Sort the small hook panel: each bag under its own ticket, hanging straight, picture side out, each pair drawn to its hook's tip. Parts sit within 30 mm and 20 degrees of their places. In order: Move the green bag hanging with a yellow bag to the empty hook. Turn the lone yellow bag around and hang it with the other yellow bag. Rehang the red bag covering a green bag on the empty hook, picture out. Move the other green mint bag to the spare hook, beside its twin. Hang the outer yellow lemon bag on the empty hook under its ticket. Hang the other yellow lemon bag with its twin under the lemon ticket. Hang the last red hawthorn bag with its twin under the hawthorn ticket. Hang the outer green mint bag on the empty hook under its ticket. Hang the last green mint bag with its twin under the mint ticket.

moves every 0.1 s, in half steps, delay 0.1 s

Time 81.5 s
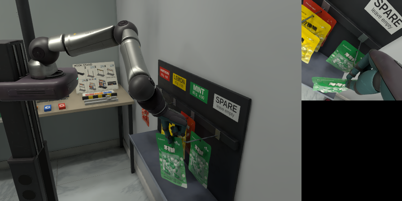C522 R521602411500600501593499536000t512538626i517553626m506544570r490541562l479539557e475518476

R512494470
R504496486
hold
hold
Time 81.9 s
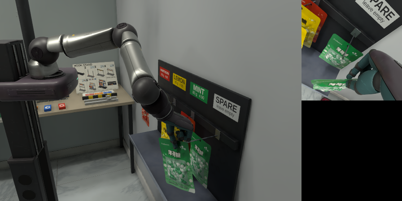C522 R524602404501600501593499536000t512539625i517554626m506544570r490541562l479539557e475520469

hold
hold
hold
R498498504
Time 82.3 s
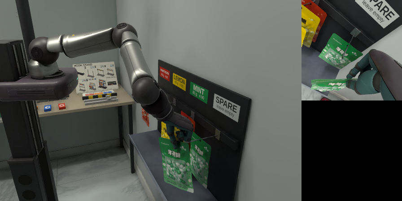C522 R524602404501600500593499536000t512539625i517554626m506544570r490541562l479539557e475520469

hold
hold
hold
hold
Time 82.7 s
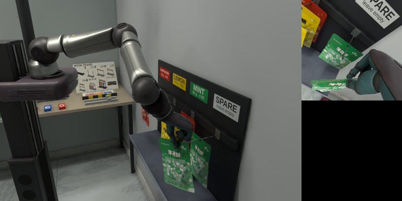C522 R524602404501600500593499536000t512539625i517554626m506544570r490541562l479539557e475520469

hold
hold
hold
hold
